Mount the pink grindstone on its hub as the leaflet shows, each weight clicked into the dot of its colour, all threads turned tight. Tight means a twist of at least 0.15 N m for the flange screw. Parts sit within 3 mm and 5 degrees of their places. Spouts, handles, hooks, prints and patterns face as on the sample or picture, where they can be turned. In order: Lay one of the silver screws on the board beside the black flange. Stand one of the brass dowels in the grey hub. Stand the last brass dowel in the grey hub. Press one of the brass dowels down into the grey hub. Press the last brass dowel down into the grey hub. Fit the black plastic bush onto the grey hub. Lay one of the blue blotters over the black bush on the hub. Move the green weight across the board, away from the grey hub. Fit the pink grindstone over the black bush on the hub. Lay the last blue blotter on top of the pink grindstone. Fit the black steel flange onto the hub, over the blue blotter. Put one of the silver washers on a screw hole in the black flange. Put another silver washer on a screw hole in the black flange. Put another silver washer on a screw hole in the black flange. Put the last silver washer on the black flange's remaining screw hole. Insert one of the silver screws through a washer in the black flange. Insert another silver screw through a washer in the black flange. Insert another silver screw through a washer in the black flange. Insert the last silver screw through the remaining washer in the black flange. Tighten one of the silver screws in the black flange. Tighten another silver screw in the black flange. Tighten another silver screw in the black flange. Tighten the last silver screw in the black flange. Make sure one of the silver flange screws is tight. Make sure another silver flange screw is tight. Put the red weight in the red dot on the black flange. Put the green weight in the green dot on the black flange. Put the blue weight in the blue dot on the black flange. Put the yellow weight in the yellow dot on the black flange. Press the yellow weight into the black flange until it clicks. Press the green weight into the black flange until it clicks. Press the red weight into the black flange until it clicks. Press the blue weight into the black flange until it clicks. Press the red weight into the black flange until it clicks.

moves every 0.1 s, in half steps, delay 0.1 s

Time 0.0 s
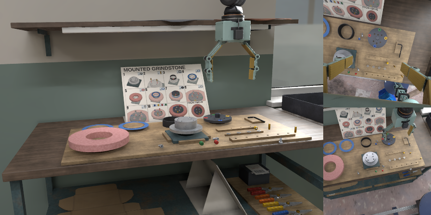C513 R573543562500600500597500526176e643380508

hold
R500504500
R500514500e500514500
R500528500e501530498
R501542498e500542500
R500552500e497546503
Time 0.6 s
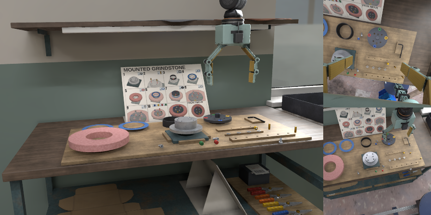C513 R573547562500600500597500526176e643383508

R500550500e497546503
R500548500e497544501
R500538500e501540498
R500542500e500540500
R500538500e500540500
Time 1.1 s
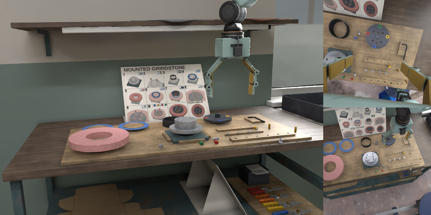C513 R573560562500600500597500526176e643395508

R500540500e500540500
R500538500e501540498
R500540500e501540498
R500540500e500542500
R500536500e503540499
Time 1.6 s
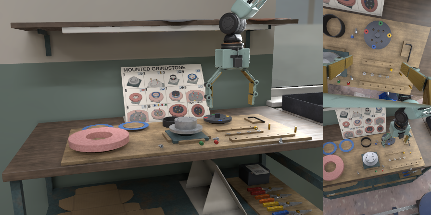C513 R573571561500600500597500526176e643406508

R500528500e506534496
R500512500
hold
hold
hold
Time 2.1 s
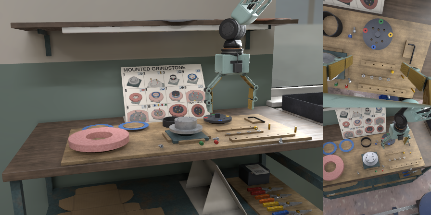C513 R573575561500600500597500526176e644412508

hold
R497502497500496500460
R494502493503488499460
R486500486507474494460
R478500479508456490460
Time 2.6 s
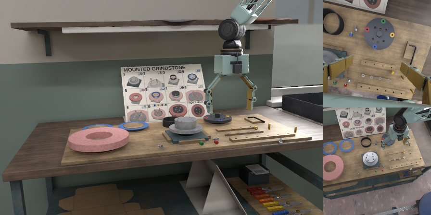C513 R572575560501600501595499532169e643412507

R470500467511440487460
R465500458513430484460
R462500450514424482460
R462502449513422479460
R465500441513422477460
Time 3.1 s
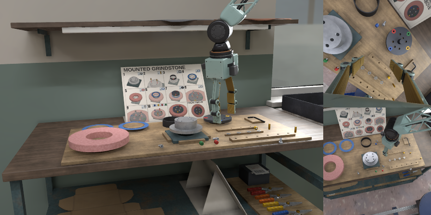C513 R564575550510598515558482580097e634413497

R465500437513422477460
R466502435512424475460
R469500432510424474460
R468500427511422472472
R470498424512422470500
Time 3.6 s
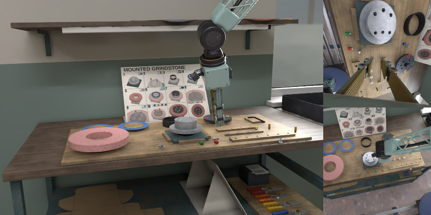C513 R555575533514593535484467593025e625415479

R468500418512424468500
R471500415511424466500
R471500411511424466500
R472504407513424467500
R474512404516424465500
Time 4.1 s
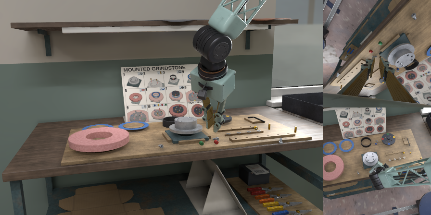C513 R547575510508584554419474552019e618416457

R476522402516426465500
R479530412514436469500
R484532427512450475500
R490526455507468483500
R496516477501484492500
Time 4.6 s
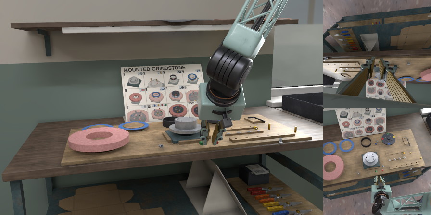C513 R542582487495574567400498495019e613420436

R498506493499494497500
hold
hold
hold
hold
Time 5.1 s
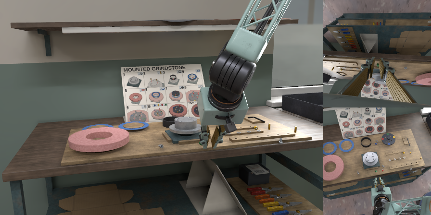C513 R541583485493574567401500490019e612422433

B500494500
B500484500
B499472500
B499462500
B499453500
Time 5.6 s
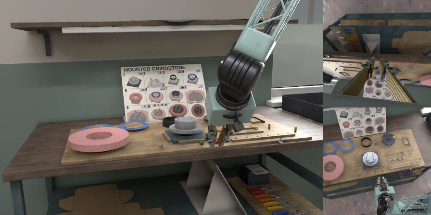C513 R549583487494574567400501490019e617422435

B499446500
B499441500
B498438500
B498437501
B499439501
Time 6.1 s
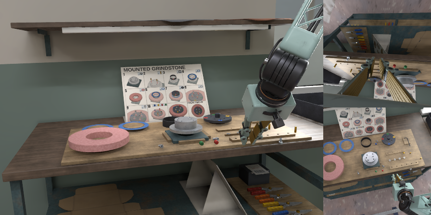C513 R576583494494574567400500490019e646422442

B499443500
B499449500
B499457500
B499467500
B499477500
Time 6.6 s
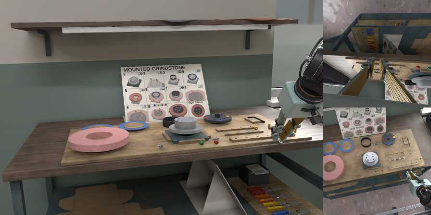C513 R606583501493574567401500490019e675421449

B500488500
hold
hold
hold
hold
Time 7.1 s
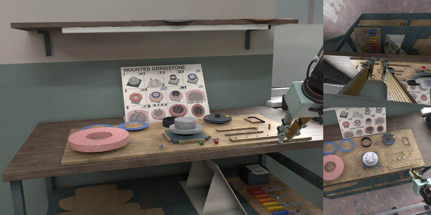C513 R610583502493574567401500490019e681421450

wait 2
R501502503
R502506507
R502516516
R503526525
R505530530
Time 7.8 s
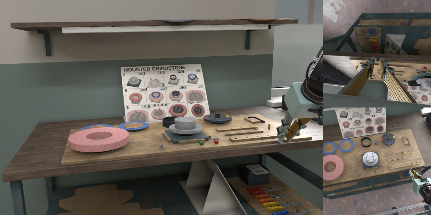C513 R610584504493574567401500490019e680422451

R506528528
R505520519
R503510510
R500502504
hold
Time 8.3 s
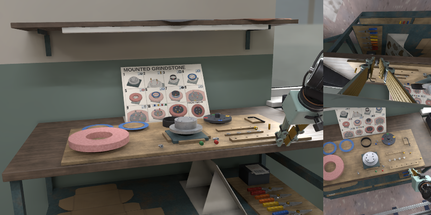C513 R612590510493574567400500490019e676426455

hold
R500500500500500500481
hold
hold
hold
hold
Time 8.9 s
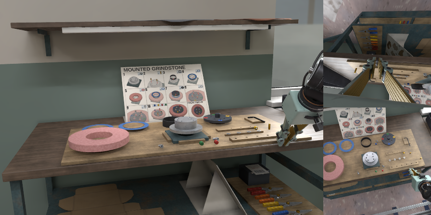C513 R611590510493574567401500490006e676426455

hold
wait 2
R498494495498502499500
R496486488
R493466474497506497500
R491450462493512495500
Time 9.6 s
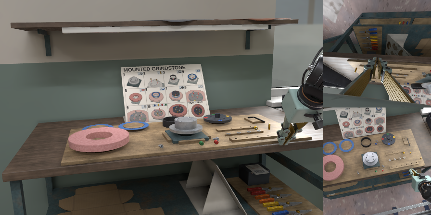C513 R611588508494575566400500491005e677425455

R484440453488518491500
R479444451485520490500
R476464456480524490500
R473484466475526492500
R468498477471526493500
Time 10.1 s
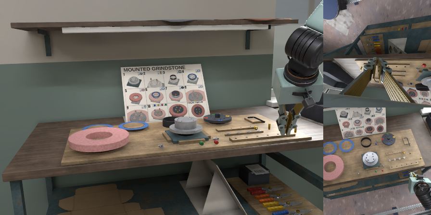C513 R606575496511583555401507508005e680421453

R467500485468526494500
R467502498465526497500
R462504509462526498500
R460502521460524499500
R459504529456524502500
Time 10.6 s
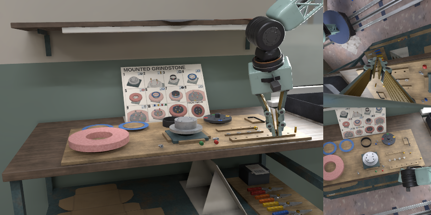C513 R598575493525593529405517526005e674429465

R456502541453524505500
R452502550452524507500
R448502561451522511500
R446502571451522515500
R445502584451522520500
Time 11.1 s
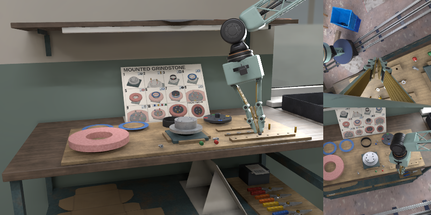C513 R584575506523595481411529536005e668442491

R442502593450520523500
R439504605452518528500
R438504613453516533500
R439508618457516537500
R440512620462514541500
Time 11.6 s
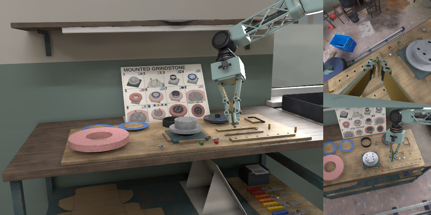C513 R568575532499581442411525537005e667464525

R444520614469512541500
R450532605476512540500
R455540592482510536500
R468542571486508529500
R478540550491506522500
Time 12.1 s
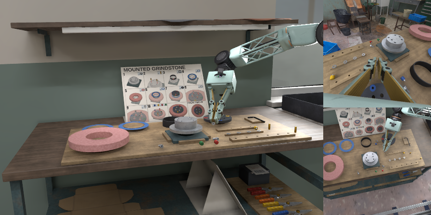C513 R555580556474563427408508539005e670496551

R489530523
R496516509
hold
hold
R500502500
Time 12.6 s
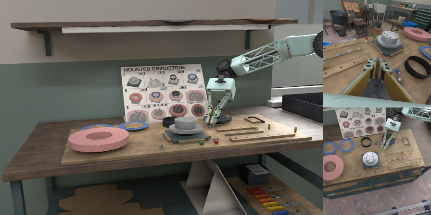C513 R552586563466557425409500541005e671507557

R500502500500500500500
hold
R502498505500506500500
R505498509500510500500
R508498512500512500500
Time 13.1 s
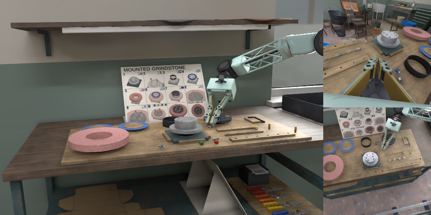C513 R553586563464557426410500544005e672505557

R507502509502510501500
R504502506503506499500
R501500503
hold
hold
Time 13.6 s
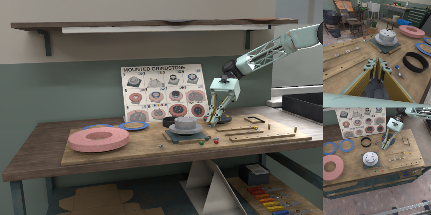C513 R554587565460557429413500549005e674496557

hold
R500502500500500500510
hold
R500500500
hold
R500498500
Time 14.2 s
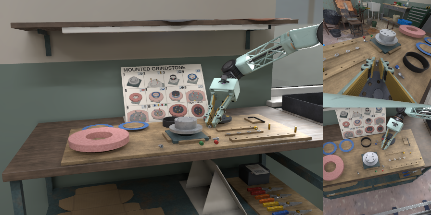C513 R554587565460558429413500549016e674496557

R500494500
R501482496
R508462484498500495500
R520448465499502487500
R539448434499504476500
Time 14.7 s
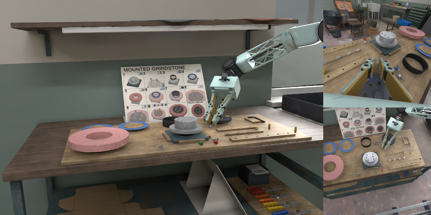C513 R554583564460557428413501549016e675492556

R553460409498506467500
R564480403500506461500
R568494411505506459500
R567498429509508461500
R562500447511508461500
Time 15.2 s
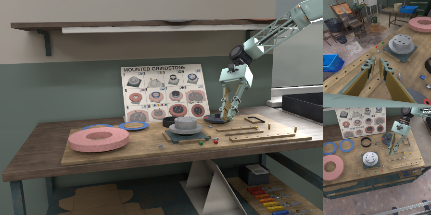C513 R569575542471566431421524556016e678462542

R556500466513510467500
R552500477514510469500
R550498492515512472500
R547502501517514474500
R546500508518514477500
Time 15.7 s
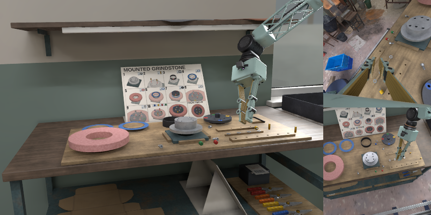C513 R584575534483579442438537569016e683444531

R544500513520516478500
R544500519519516479500
R543500521520516482500
R542502523520518482500
R542500519519518484500
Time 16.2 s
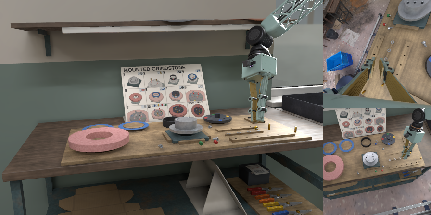C513 R596575538489590457456535583016e689432524

R541500521519516486500
R543498517520516487500
R544500513520518488500
R546500509520516488500
R546500508518516488500
